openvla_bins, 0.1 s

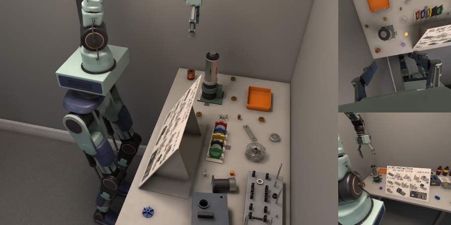R 105 -354 1494, 1 75 66, -17 65 -74, 119. Base. Camera 1109, 0 -75 -66

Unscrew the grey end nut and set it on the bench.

134 132 133 128 160 157 158 128 128 128
